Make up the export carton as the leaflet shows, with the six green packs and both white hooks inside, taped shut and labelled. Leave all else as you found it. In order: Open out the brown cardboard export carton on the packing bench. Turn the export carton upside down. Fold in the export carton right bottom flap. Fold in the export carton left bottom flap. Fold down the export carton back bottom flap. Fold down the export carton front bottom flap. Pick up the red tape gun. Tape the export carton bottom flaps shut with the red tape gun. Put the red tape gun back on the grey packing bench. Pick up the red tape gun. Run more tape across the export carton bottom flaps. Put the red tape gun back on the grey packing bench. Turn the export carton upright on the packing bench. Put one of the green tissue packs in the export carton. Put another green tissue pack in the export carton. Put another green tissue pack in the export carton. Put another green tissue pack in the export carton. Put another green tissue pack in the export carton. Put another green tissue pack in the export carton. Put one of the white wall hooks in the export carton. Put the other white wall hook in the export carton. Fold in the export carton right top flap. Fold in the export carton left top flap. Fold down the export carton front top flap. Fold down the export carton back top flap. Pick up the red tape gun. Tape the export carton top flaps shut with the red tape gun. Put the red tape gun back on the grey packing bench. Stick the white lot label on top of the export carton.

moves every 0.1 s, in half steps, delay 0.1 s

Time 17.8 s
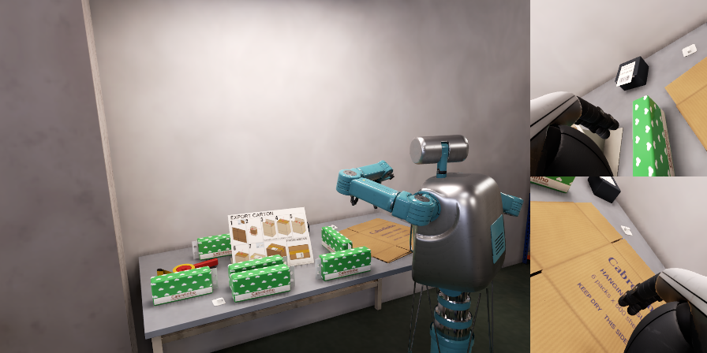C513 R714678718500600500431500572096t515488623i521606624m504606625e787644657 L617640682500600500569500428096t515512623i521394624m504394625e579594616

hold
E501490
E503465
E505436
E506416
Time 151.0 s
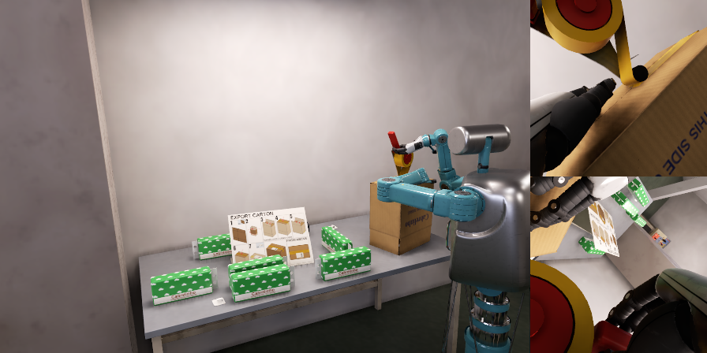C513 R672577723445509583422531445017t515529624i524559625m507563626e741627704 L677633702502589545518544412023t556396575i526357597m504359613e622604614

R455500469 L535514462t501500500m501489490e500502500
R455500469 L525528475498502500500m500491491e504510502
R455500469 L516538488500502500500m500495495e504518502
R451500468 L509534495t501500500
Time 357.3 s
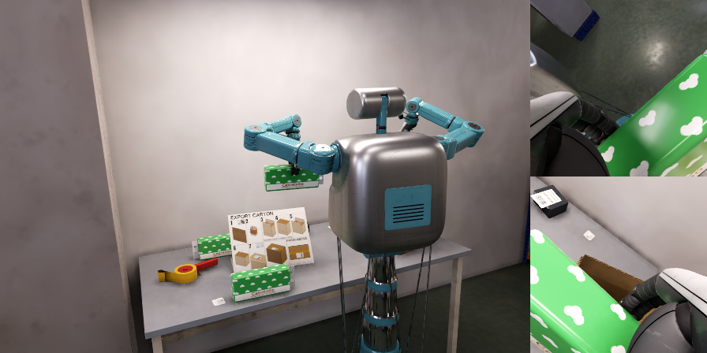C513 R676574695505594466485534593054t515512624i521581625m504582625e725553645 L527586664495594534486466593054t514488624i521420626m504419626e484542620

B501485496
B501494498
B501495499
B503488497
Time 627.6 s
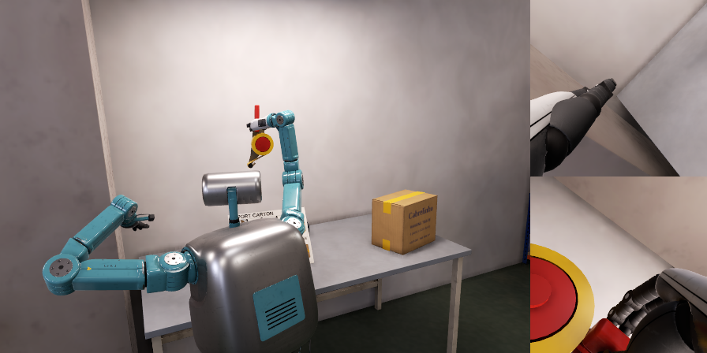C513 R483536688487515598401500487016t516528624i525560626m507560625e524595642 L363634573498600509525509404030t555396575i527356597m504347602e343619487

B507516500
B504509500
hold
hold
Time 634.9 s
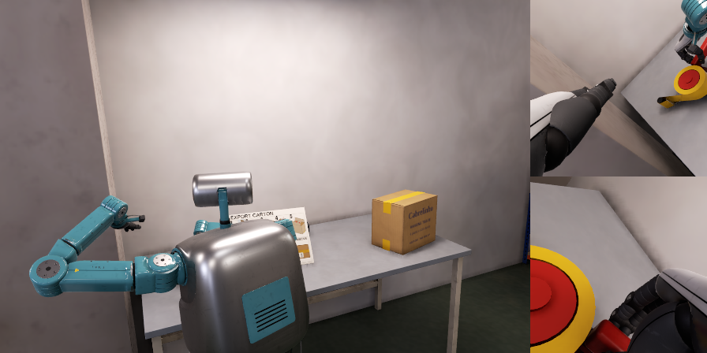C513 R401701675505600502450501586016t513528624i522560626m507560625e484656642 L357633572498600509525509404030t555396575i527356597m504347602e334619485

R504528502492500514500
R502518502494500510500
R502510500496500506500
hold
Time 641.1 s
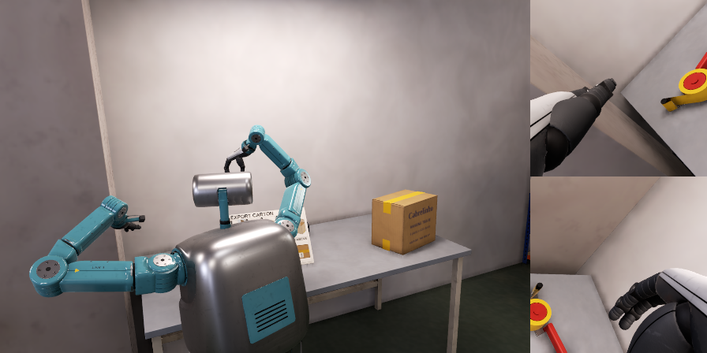C513 R458586642493600505418491557052t515514624i524580626m507580626e528595637 L357634572497600509525509404030t555396575i527356597m504347602e334619486

hold
Rt500497501i499504501m499495498
Rt500489501i497512501m498479488
Rt500482500i495516500m499467469
Rt500481499i494520497m500472460
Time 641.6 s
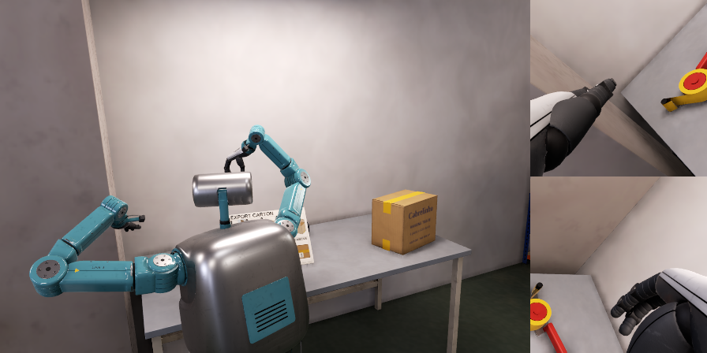C513 R458586642493600505418491557055t515506625i522589627m505565617e528595637 L357633572497600509525509404030t555396575i527356597m504347602e334619486

Rt500485498i494514497m501486468
Rm501496484
Rm500498493
Rm500500495
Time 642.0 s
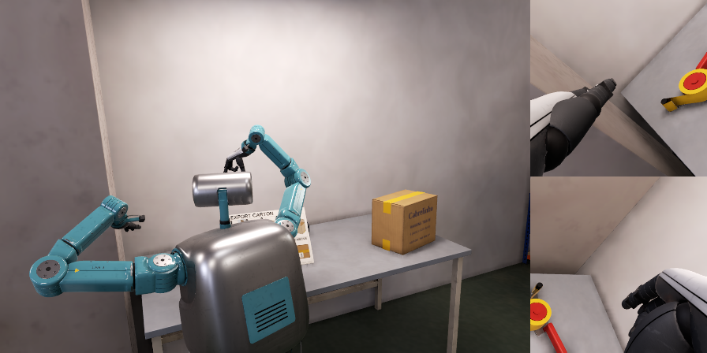C513 R458586642493600505418491557071t515489623i515606624m506543579e528595637 L357633572497600509525509404030t555396575i527356597m504347602e334619486

B500499500
B499492497
B497481493
B495467488
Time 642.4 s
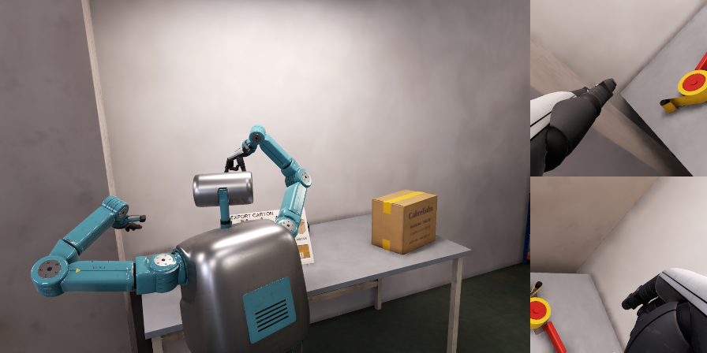C513 R460586643493600505419492557071t515488623i515605624m506543575e529595637 L359634573498600509525509404030t555396575i527356597m504347602e335619487

B493455484
B492447481
R504500502500498500500 B492443479
B491442478
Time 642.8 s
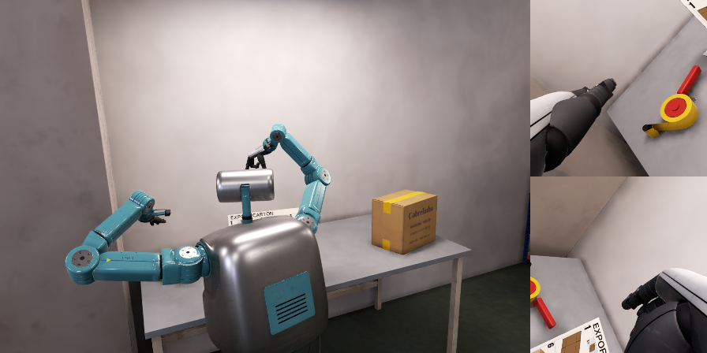C513 R486586653493600505422492562071t515488623i515605624m506543575e551595643 L381633589498600509520509402030t555396575i527356597m504347602e351619501

B491444479
B492450482
B494458485
R494500499 B496469489
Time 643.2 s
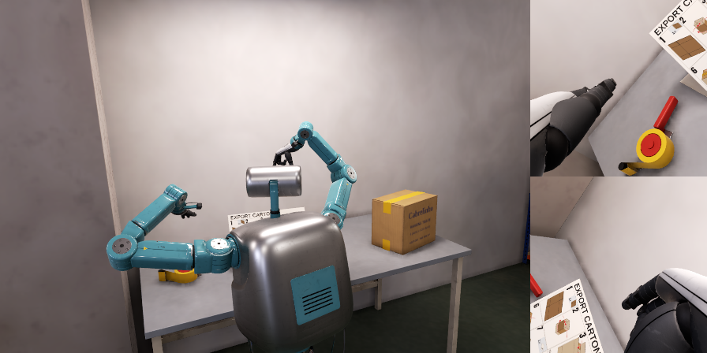C513 R517586663493600505425491566071t515488623i515605624m506543575e582595648 L408633605498600509514509401030t555396575i527356597m504347602e372619520

B498483493
B499493497
B500491497
B500478492
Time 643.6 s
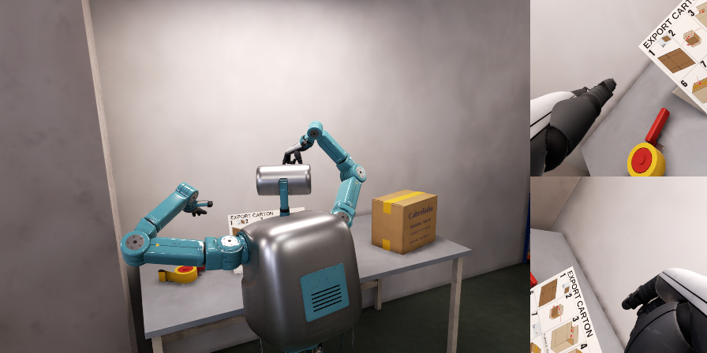C513 R525586665494600506426492567071t515488623i515605624m506543575e593595650 L415634609499600509512509401030t555396575i527356597m504347602e381619527

B500463487
B500451483
B500444481
B500441480
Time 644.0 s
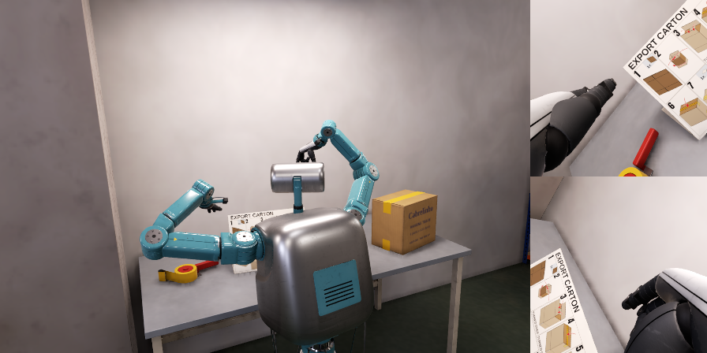C513 R546586673494600506429492570071t515488623i515605624m506543575e610595654 L434633622499600509508509401030t555396575i527356597m504347602e393619538

B500440479
B500442480
B499449482
B499458485
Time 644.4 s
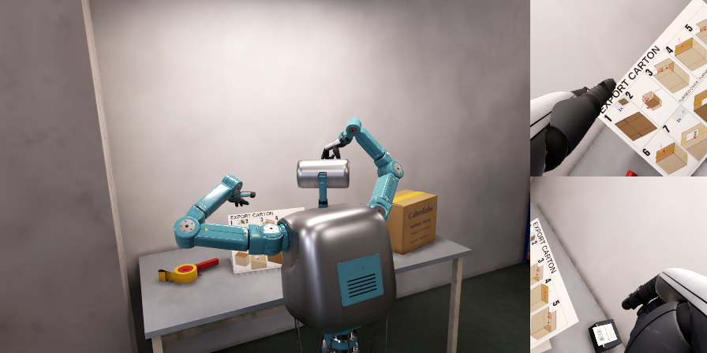C513 R578586683494600506434492575071t515488623i515605624m506543575e641595660 L463633639499600509501509400030t555396575i527356597m504347602e417619558

B500470489
B500483494
hold
hold
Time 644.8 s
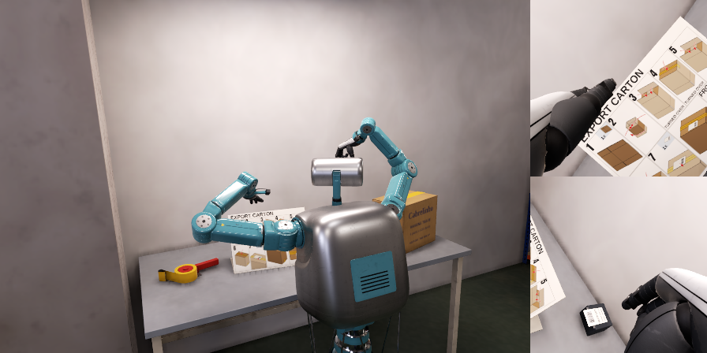C513 R593586686494600506436492576071t515488623i515605624m506543575e658595662 L477633646500600509498509400030t555396575i527356597m504347602e431619568

hold
hold
hold
hold
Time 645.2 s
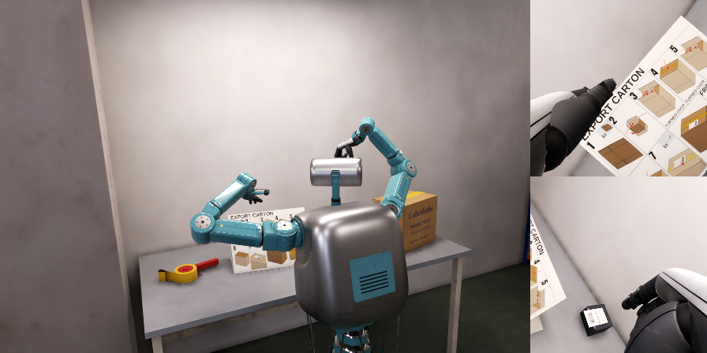C513 R592586686495600506436492576071t515488623i515605624m506543575e657595662 L476633645500600509499509400030t555396575i527356597m504347602e430619568

hold
R497506505501496498500t500503501i500496501
R494514510505490495500t500509501i500490501
R488526516508484490500t500511501i500488501
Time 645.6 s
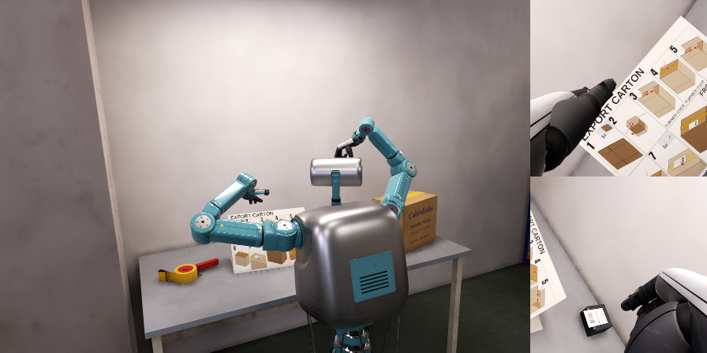C513 R591587686496600507434492575067t515490624i515601625m506543575e657595662 L476633645500600509499509400030t555396575i527356597m504347602e430619568

R485536521511478487500t500512500i500490500
R482542526512474484500t500511500i500489500
R481542528514472482500t500511500i500489500
R481544528514472482500t500512500i500489500
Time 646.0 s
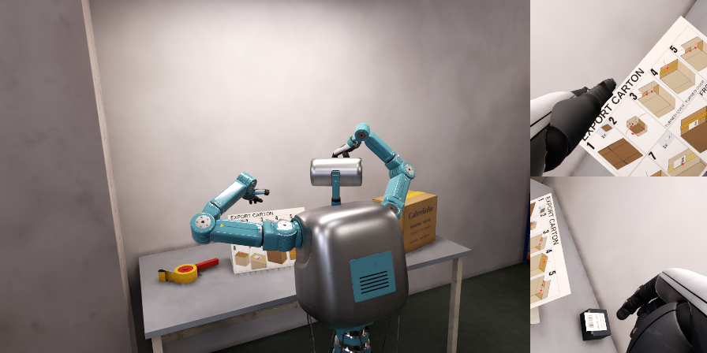C513 R588595691504599515422494562044t515505625i515586626m506543575e657598664 L476633645500600509499509400030t555396575i527356597m504347602e430619568

R481544528514472482500t500511500i500489500
R483546528514470482500t500510500i500488500
R483546528514470482500t500509500i500494500
R481544528514472482500t500498500
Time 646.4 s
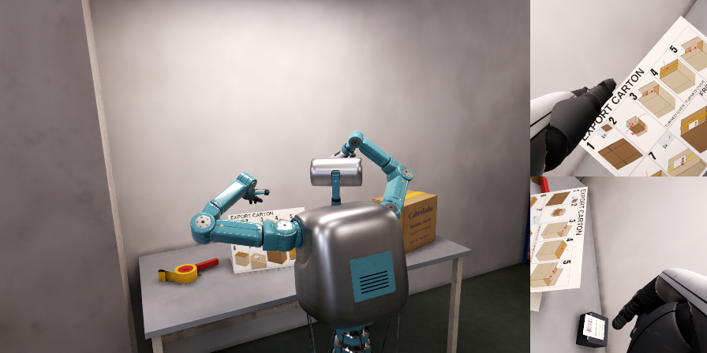C513 R585604698513595528410500543024t515519625i515572626m506543575e655603668 L476633645500600509499509400030t555396575i527356597m504347602e430619568

R480544526514472482500t501506499i501490498m500500498
R482546526514472484500t500502500i500498500m500500499e496518509
R483546528514472484500t500505500e500516506
R483544528514472482500t500506499i500496499
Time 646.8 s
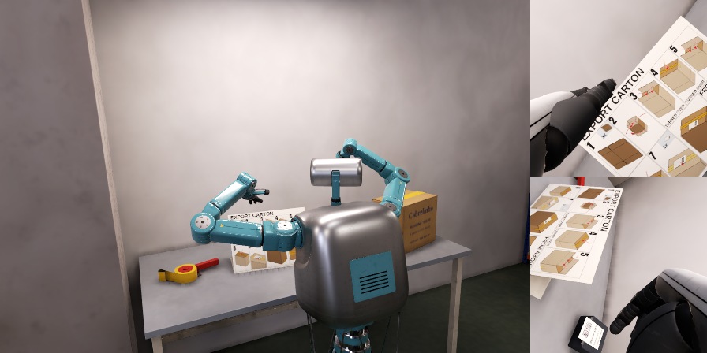C513 R581614704518589541403509524018t515523624i516567625m506543573e654607670 L476633645500600509499509400030t555396575i527356597m504347602e430619568

R483546528514472482500t500501500i500501500m500500501
R482546526514470482500
R482546526514470482500
R483546528514472482500i499501500
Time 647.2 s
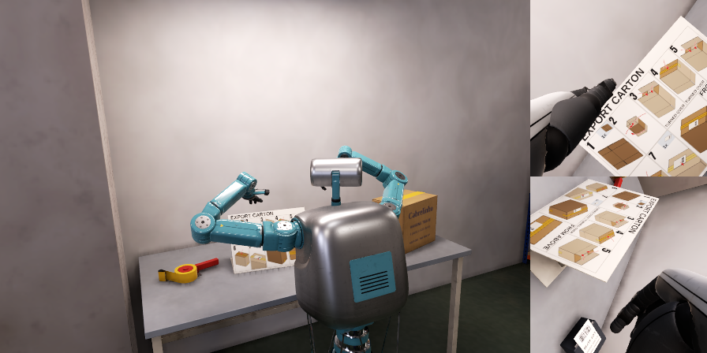C513 R577623711520582554402521504016t515525624i516569625m506543574e652611673 L476633645500600509499509400030t555396575i527356597m504347602e430619568

R485544529514472484500
R485546527512472484500
R485546527514472482500
R483546528514472482500
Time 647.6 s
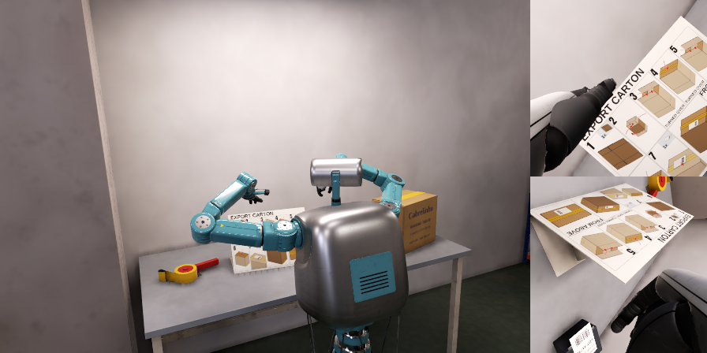C513 R573633717517574566407534486017t515524624i515569625m506543574e650615675 L476633645500600509499509400030t555396575i527356597m504347602e430619568

R485546527514472482500
R485546527514472482500
R485544527514470482500
R485546529514470482500e493510504
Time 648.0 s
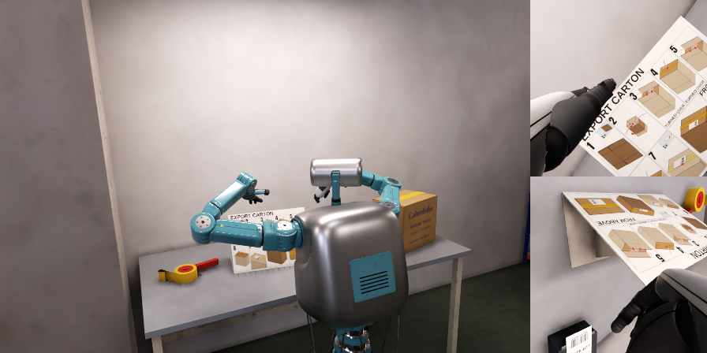C513 R570643723512564576417549472017t515524624i515569625m506543574e647619677 L476633645500600509499509400030t555396575i527356597m504347602e430619568

R485546529514472484500e493510504
R485544527514472484500e488518508
R485546529514472482500e486520508
R485546529514472482500
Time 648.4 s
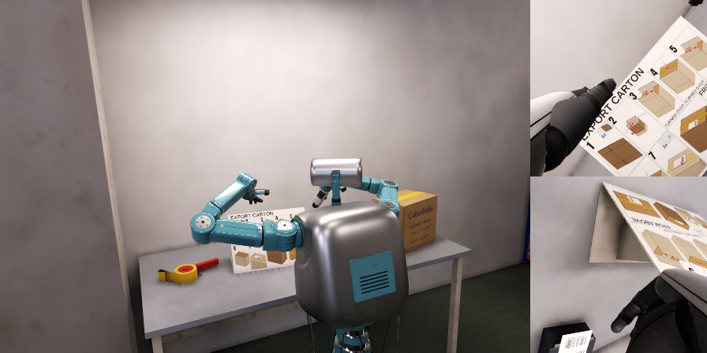C513 R566652730502555584432562461017t515524624i515569625m506543574e645622678 L476634645500600509499509400030t555396575i527356597m504347602e430619568

R487544527514472482500
R487546528514472482500
R486546531514470482500
R485546529514470482500
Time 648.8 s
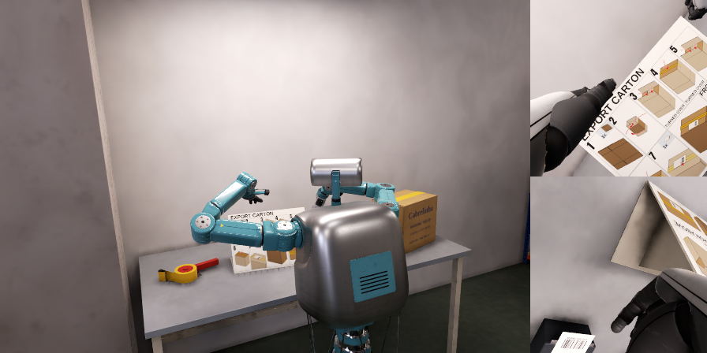C513 R562662737491546588450575455017t515524624i515569625m506543574e641626680 L476633645500600509499509400030t555396575i527356597m504347602e430619568

R487544528514472484500
R485544529514472484500
R485546529514472482500
R487546528514472482500
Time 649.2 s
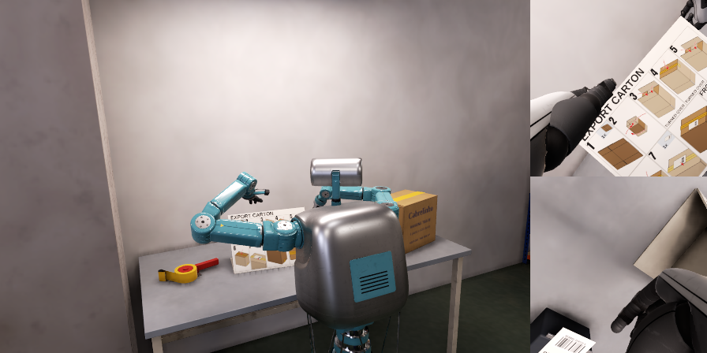C513 R559671743477539589471584455017t515524624i515569625m506543574e638630681 L476633645500600509499509400030t555396575i527356597m504347602e430619568

R488544530514472482500
R488542530514472484500
R487538527512474484500
R491528519509482487500
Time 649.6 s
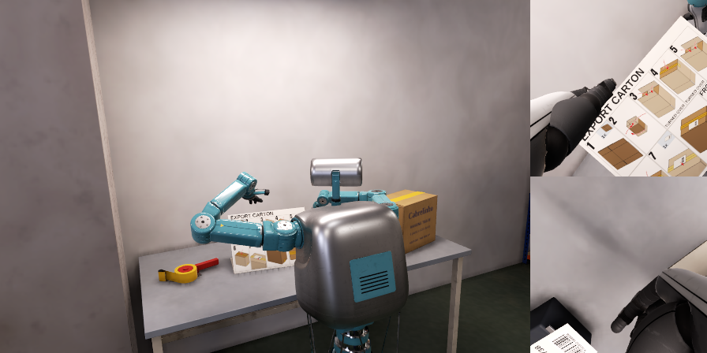C513 R555680749463534586491591460017t515524624i515569625m506543574e633634682 L476633645500600509499509400030t555396575i527356597m504347602e430619568

R495518512506488492500
R497508505
hold
R500500500
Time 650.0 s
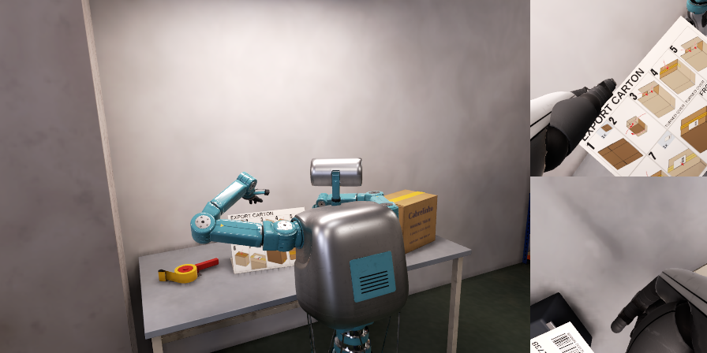C513 R554684751458533585499593463017t515524624i515569625m506543574e630636682 L476633645500600509499509400030t555396575i527356597m504347602e430619568

hold
R501502502
R498508507
R495518512
R489532522
R486542531
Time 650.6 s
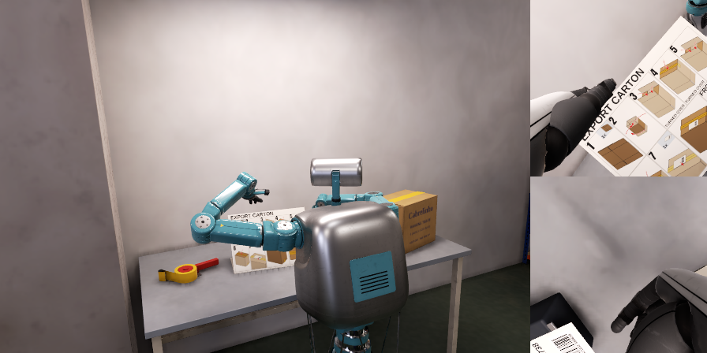C513 R553686753458533585499593463017t515524624i515569625m506543574e629637682 L476633645500600509499509400030t555396575i527356597m504347602e430619568

R482544534
R483542536
R483530536
R483518536
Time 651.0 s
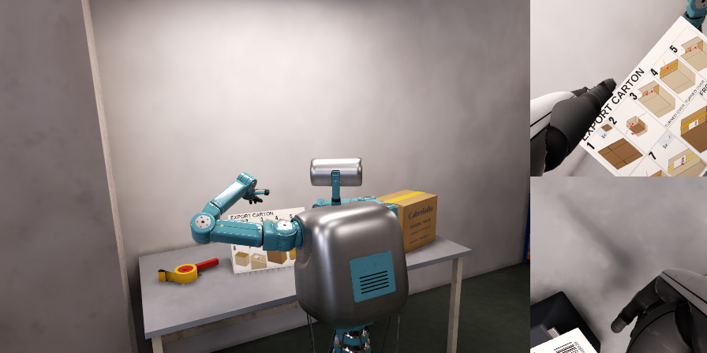C513 R550695760458533585499593463017t515524624i515569625m506543574e620643683 L476633645500600509499509400030t555396575i527356597m504347602e430619568

R484508533
R485504529
R489502522
R494502514
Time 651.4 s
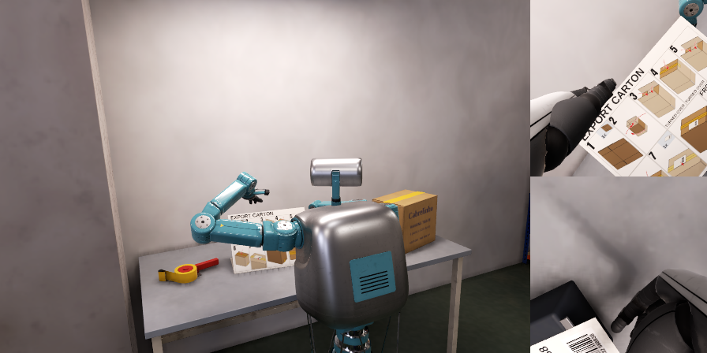C513 R546697767458533585499593463017t515524624i515569625m506543574e608645681 L476633645500600509499509400030t555396575i527356597m504347602e430619568

hold
hold
hold
hold
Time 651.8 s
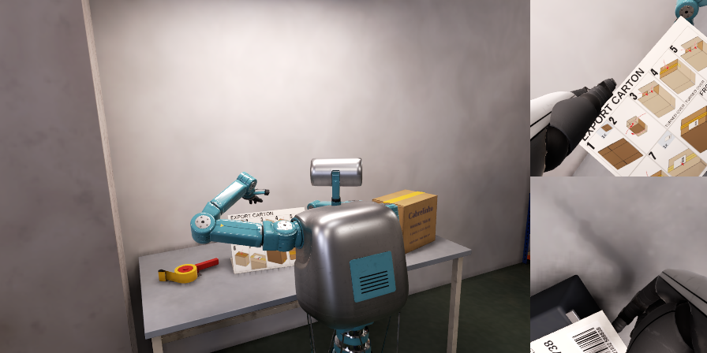C513 R545698769458533585499593463017t515524624i515569625m506543574e604645681 L476633645500600509499509400030t555396575i527356597m504347602e430619568

hold
R498498501
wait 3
Rt500505500i500495500
hold
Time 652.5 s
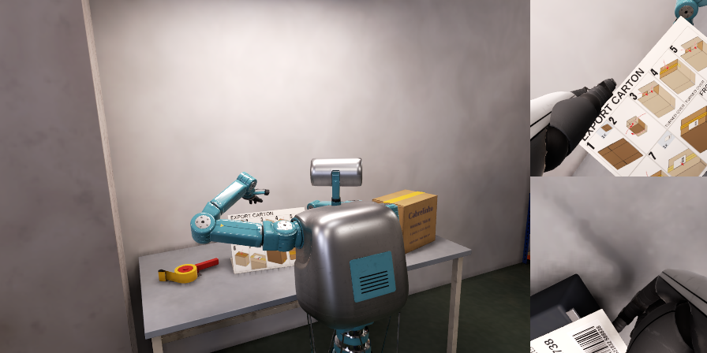C513 R545697769458533585499593463017t515524624i515569625m506543574e603645681 L476633645500600509499509400030t555396575i527356597m504347602e430619568

Rt500505500i500495500
Rt500505500i500495500
Rt500504500i501495500
Rt500504500i501494500
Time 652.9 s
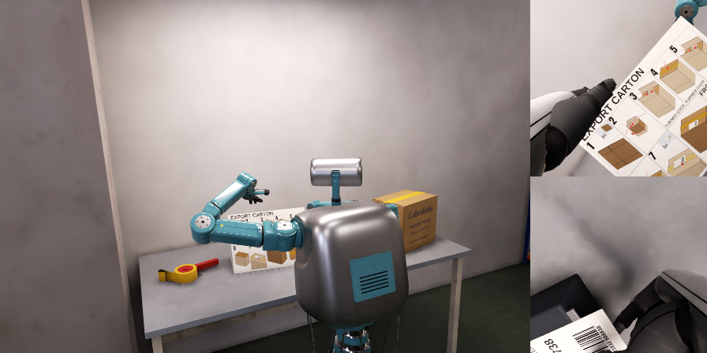C513 R545697769458533585499593463008t515530624i515563626m506543574e603645681 L476633645500600509499509400030t555396575i527356597m504347602e430619568

Rt500504500i501494500
Rt500504500i500495500
Rt500505500i500494500
Rt500505500i501494500
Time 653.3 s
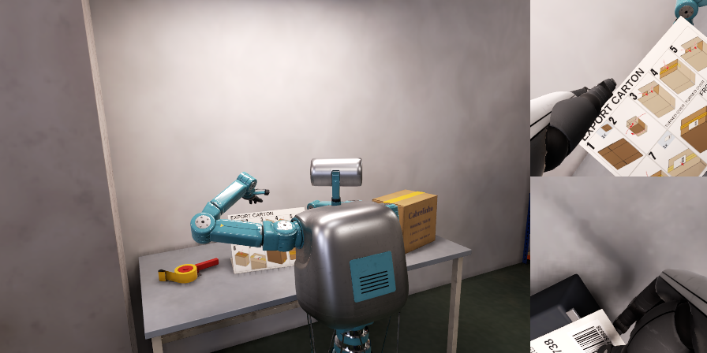C513 R545697769459533585499593463000t515535624i516556626m506543574e603645681 L476633645500600509499509400030t555396575i527356597m504347602e430619568

Rt500505500i501495499
Rt499502500
Rt501510496i502489496m500500499
Rt502520491i504479491m500500497
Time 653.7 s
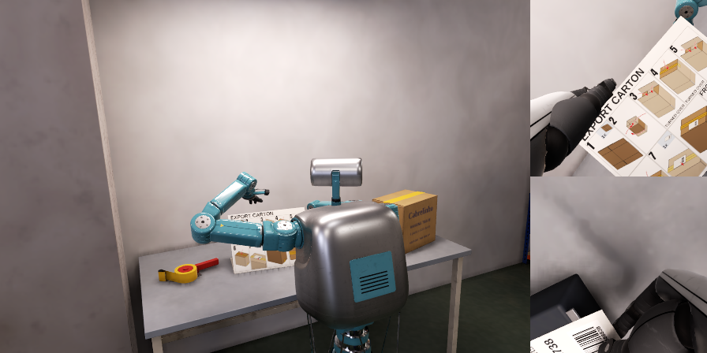C513 R545697769459533585499593463000t515539625i517552626m506543574e603645681 L476633645500600509499509400030t555396575i527356597m504347602e430619568

Rt503528486i505472485
Ri505474486m500500497
Rt504527487m500500497
Rm500500497
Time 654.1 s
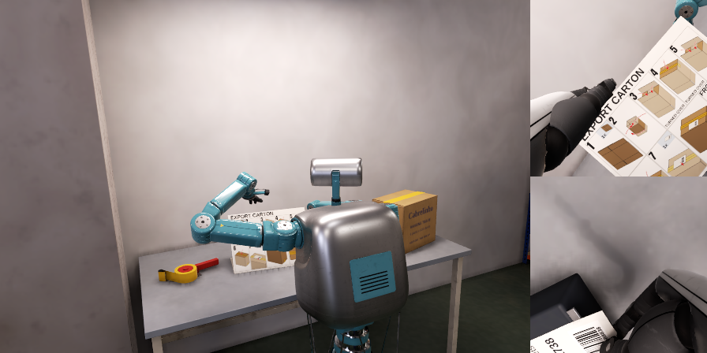C513 R545697769458533585499593463000t515540624i517549625m506543571e603645681 L476633645500600509499509400030t555396575i527356597m504347602e430619568

Rm500500497
hold
Rm500500497
R501500498
R500498494m500500497
R501492487
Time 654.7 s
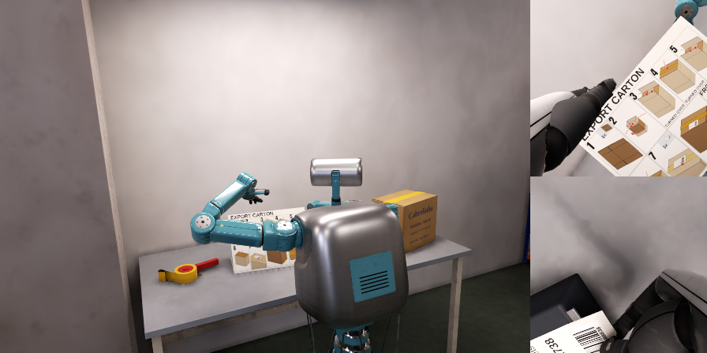C513 R545697769459533585499593463000t515540624i517549625m506543566e604645681 L476633645500600509499509400030t555396575i527356597m504347602e430619568

R502484479
R504472478m500501499e540476510
R505464480
R505454482
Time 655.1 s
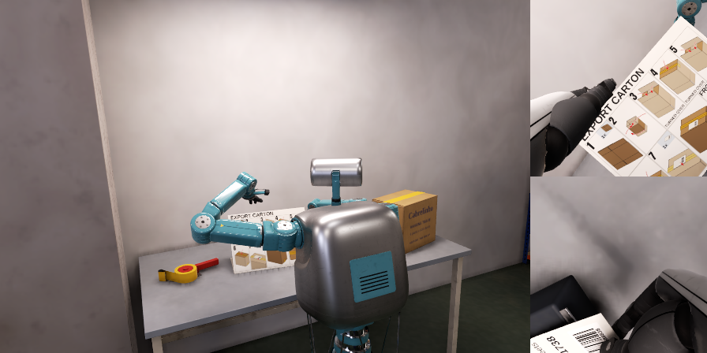C513 R546694766459533585499593463000t515540624i517549625m506544564e610643682 L476633645500600509499509400030t555396575i527356597m504347602e430619568

R507446481
R510436483
R509424487
R508412490
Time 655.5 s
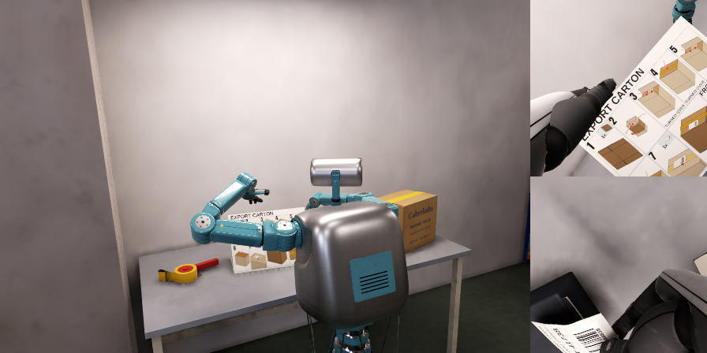C513 R547683762459533585499593463000t515540624i517549625m506544563e617636683 L476633645500600509499509400030t555396575i527356597m504347602e430619568

R508404490
R510400491e510448499
R509400489e511444495
R514406482500496500500
